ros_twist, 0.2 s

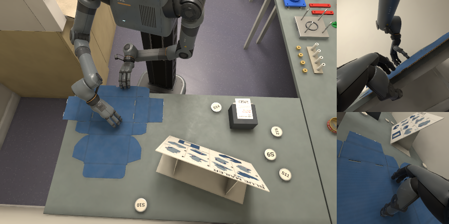R 496 -60 28, 0 1 -100, 38 93 1, 85, tips 17 -4 124, 28 97 125, 6 98 125, -17 97 121. L 284 -83 -1, 72 19 -66, -64 -17 -75, 56, tips 17 -11 123, 27 -83 124, 6 -83 125, -16 -83 121. Base. Camera 813 360 1020, -39 -13 -91, -30 95 -1

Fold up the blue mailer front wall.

right_twist: {linear: {x: 0.003, y: -0.002, z: -0.029}, angular: {x: 0.00, y: 0.00, z: 0.00}}
right_gripper: {position: 0.085}
right_thumb: {thumb_x: 0.000, thumb_y: 0.000, thumb_z: 0.000}
right_index: {index_x: 0.000, index_y: 0.000, index_z: 0.000}
right_middle: {middle_x: 0.000, middle_y: 0.000, middle_z: 0.000}
right_ring: {ring_x: 0.000, ring_y: 0.000, ring_z: 0.000}
left_twist: {linear: {x: 0.053, y: 0.008, z: 0.005}, angular: {x: 0.00, y: 0.00, z: 0.00}}
left_gripper: {position: 0.056}
left_thumb: {thumb_x: 0.000, thumb_y: 0.000, thumb_z: 0.000}
left_index: {index_x: 0.000, index_y: 0.000, index_z: 0.000}
left_middle: {middle_x: 0.000, middle_y: 0.000, middle_z: 0.000}
left_ring: {ring_x: 0.000, ring_y: 0.000, ring_z: 0.000}
cmd_vel: {linear: {x: 0.000, y: 0.000}, angular: {z: 0.00}}
